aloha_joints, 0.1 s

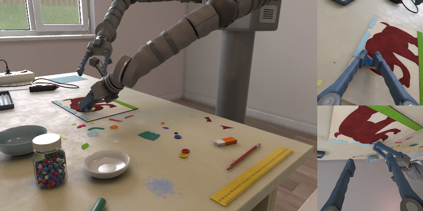R joints 91 45 -126 90 2 5 -97, 662 -157 118, 53 63 -57, -77 64 0, 80. L joints 74 7 -126 34 -1 40 -111, 736 -17 27, 32 -75 -57, -92 -39 0, 15. Camera 995 874 314, -51 -80 -31, -85 53 1
[1.287, 0.125, -2.193, 0.592, -0.012, 0.699, -1.936, 0.12, 1.593, 0.786, -2.203, 1.579, 0.036, 0.083, -1.685, 0.64]

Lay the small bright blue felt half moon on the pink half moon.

[1.294, 0.131, -2.193, 0.606, -0.012, 0.691, -1.932, 0.12, 1.592, 0.786, -2.203, 1.579, 0.036, 0.083, -1.685, 0.64]
